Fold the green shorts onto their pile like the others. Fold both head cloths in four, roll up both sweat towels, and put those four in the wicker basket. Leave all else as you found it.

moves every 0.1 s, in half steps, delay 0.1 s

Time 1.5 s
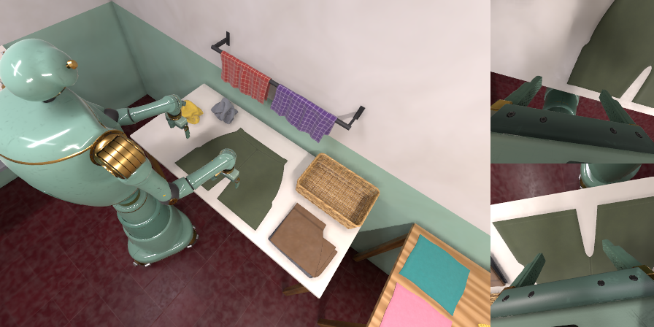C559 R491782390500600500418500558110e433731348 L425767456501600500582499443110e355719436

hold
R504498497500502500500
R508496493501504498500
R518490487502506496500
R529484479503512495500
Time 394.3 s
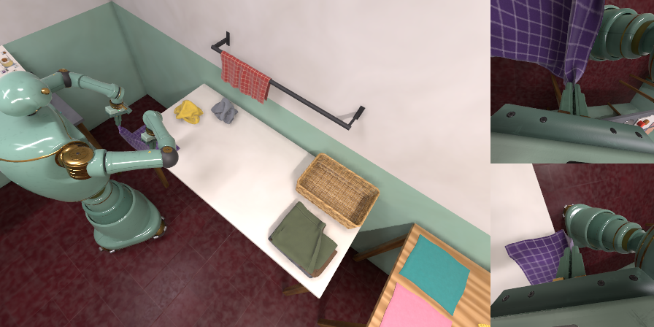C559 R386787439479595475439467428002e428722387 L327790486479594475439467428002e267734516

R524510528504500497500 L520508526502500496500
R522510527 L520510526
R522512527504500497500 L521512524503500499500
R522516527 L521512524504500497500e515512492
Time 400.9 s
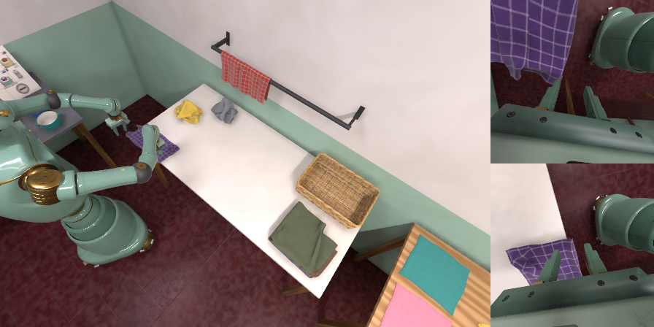C559 R386807437493599492436490424045e400733371 L325807482493599492436489424045e255744484

R484500487517500484500 L496500491518500487500
R480502486521500481503 L496500491522500484500
R480502486523500480500 L495502488523500480500
R482500486523500480504 L495500488524500479500
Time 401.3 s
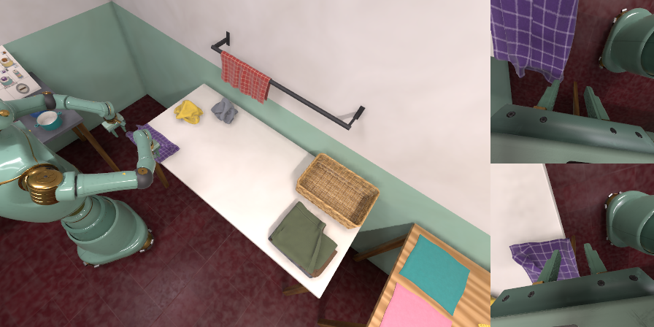C559 R382808434506600506436509424048e402735364 L324807480505600507436508423048e248746484

R482500486523500480500 L496500489523502480500
R483502489523500480500 L497502487523502480503
R486502493523500480500 L498502490523500480500
R488502494523500480500 L498500490523500480500
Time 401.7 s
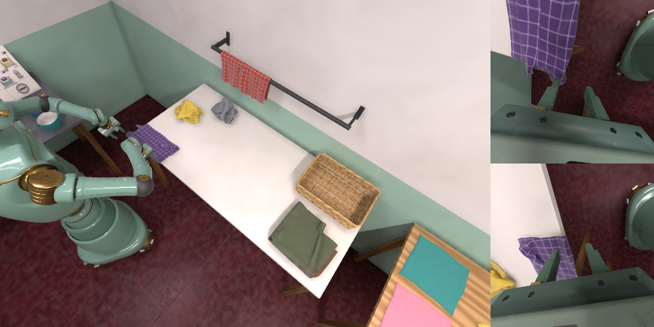C559 R378808432521595524439532427049e402738358 L323807478520595524439532427051e241750482

R489502495523500480500 L497502492523500480500
R489504495523500480500 L498506490524500479500
R491510495523500480500 L498508490524500479500
R491512495524500479500 L498512490523500480500
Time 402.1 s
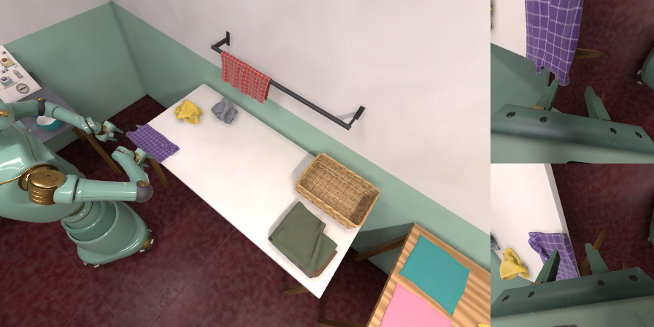C559 R376809431533586539444551434049e401742354 L323808476532586539445551434051e237753479

R490514497524498479500 L498514490523500480500
R492516498523498480500 L500516491526502480500
R494518499523500480500 L502516492526502480500
R496518500524500479500 L503516495524500479500
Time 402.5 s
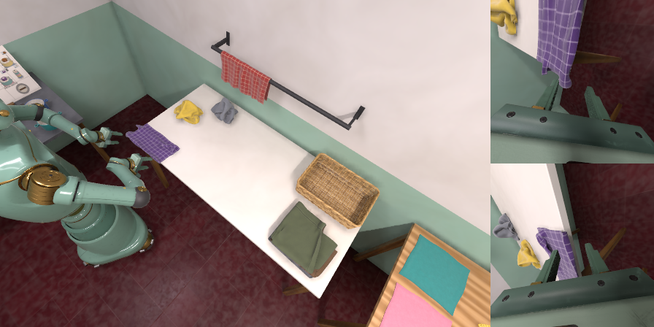C559 R374812431546570555455571446049e395752350 L323812474546570555455572447051e232759473

R499516502524500479500e479528498 L504516497524500479500
R500514504526500480500e479524503 L505516498523500480500
R500516504524500479500 L506516501523500480500
R500516504523500480500 L506516501524500479500
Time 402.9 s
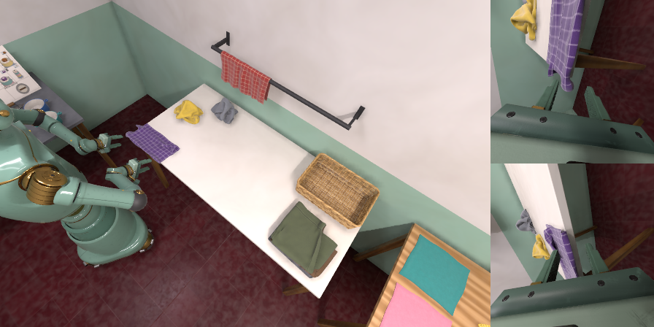C559 R374816431556550566468587462049e390758350 L324815474555551566467586461051e232764467

R502516505523500480500 L504516500523500480500
R499516506522500482500 L506514501523502480500
R500514504519500485500 L506514501520502483500
R502510505515500488500 L506510501515500488500e519512485
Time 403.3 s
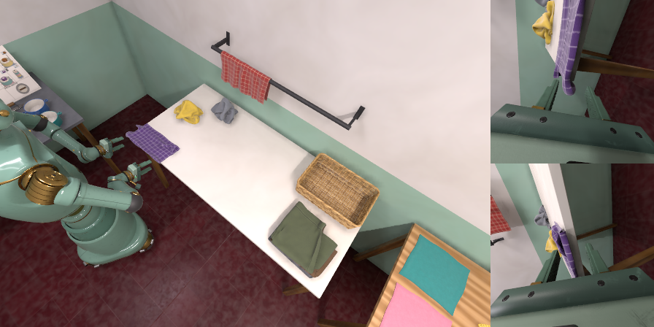C559 R374820433562530573481596478049e383764351 L325819474562530573481596477051e234768462

R500506504509498491500 L504506500511500492500
R502506501505500494500 L502504501506500496500
hold
L500500500501500498500
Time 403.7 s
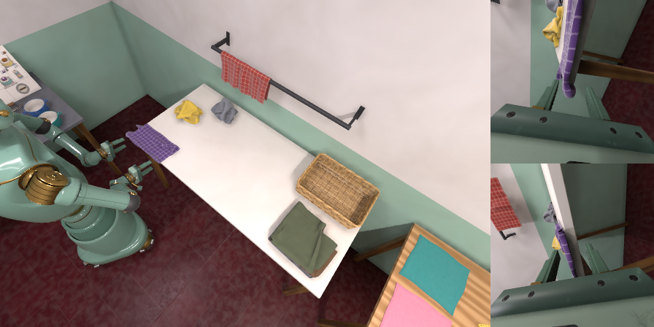C559 R374821433563521575487598484049e380766352 L326821474563521575486598484051e236770460

hold
hold
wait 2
R501498503501500498500 L501500503
R504498504504500497500 L502500505503500499500
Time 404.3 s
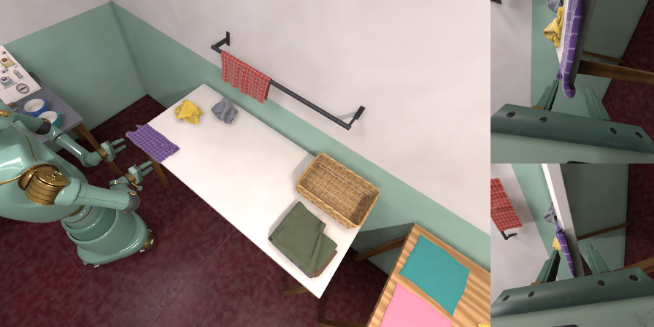C559 R374821433563521575487598484049e380766352 L326821474563520575487598484051e237770460

R507498508504500496500 L507498508504500496500
R510500512506500496500 L510498512507500495497
R511498514507500495500 L512498515507500495500
R512498517508500493497 L514498516507500495500
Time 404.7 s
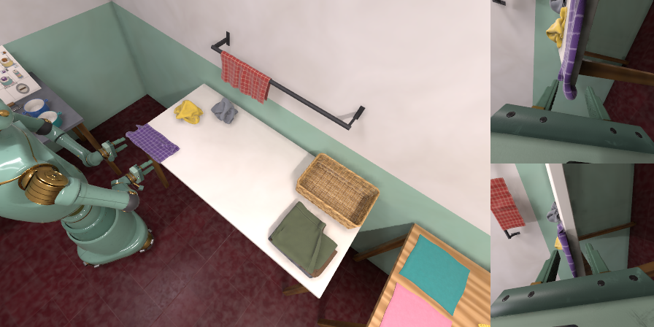C559 R376821436564516575490599488049e379766354 L328821476564515576490599488048e239770459

R514498516508500493500 L514498516508500493500
R514498516507500495500 L513498518508500493497
R514498516507500495500 L514498516507500495500
R514498516505500494500 L514498516507500495500
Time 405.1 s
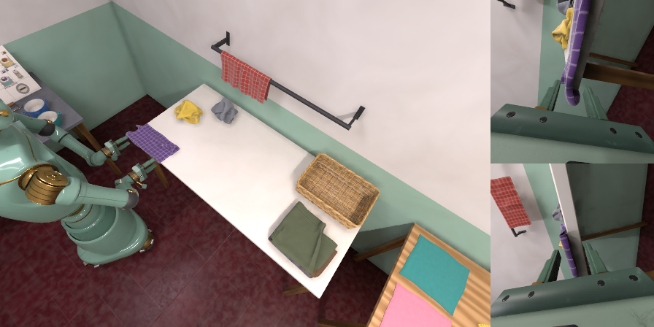C559 R379821440564508576495600494046e377767357 L331820480564508576495600494045e243771458

R510498512504500496500e498498517 L510498512504500496500
R507498508504500497488e500496513 L505498507502500496489
R504496504 L502496505
R501494503500500500489 L501494503500500500490
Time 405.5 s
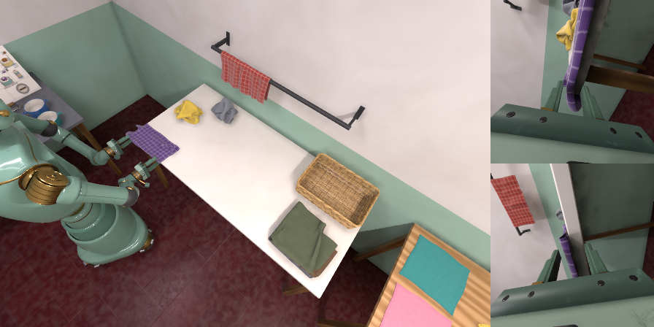C559 R382821442564503576498600498034e376767359 L333820483564503576498600497034e245771458

R500492500 L502494501
R502492501500500500490 L502494501500500500490
R501492503 L502492501
R501492503500500500493 L501492503500500500493
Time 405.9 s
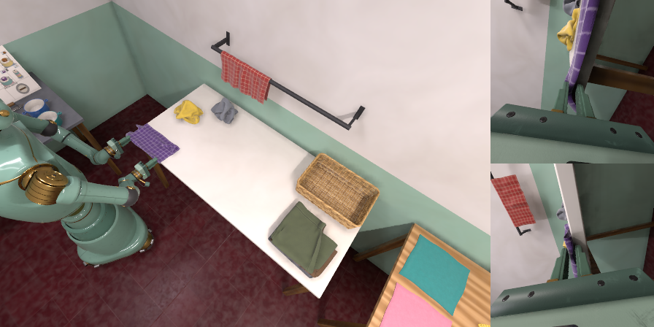C559 R382820442564503576498600497014e377766359 L334819483564504576498600497015e245771459

R502494501 L503492504
R504494502
hold
L500498500500500500496
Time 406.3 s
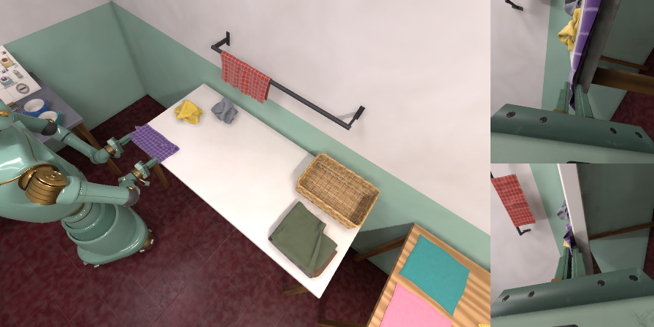C559 R382819443564504577497600497005e378766359 L334817484564504576498600497012e244770459

hold
R504496502501500498495
hold
hold
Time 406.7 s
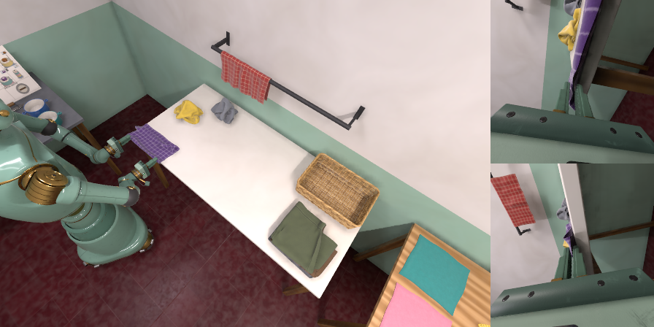C559 R382818443564504577498600497002e378766359 L334817484564504576498600497011e244770460

hold
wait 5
R500498500 L497500496
R497498496 L495500493
R493498492 L492498489
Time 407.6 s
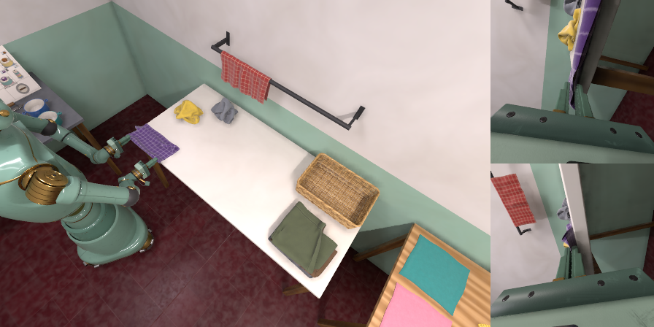C559 R382818443564503577498600497002e378766359 L333817483564504576498600497011e244770459

R489500486 L490498488
R488500485 L488500487
R488500487 L488500487
R492500489 L490498488
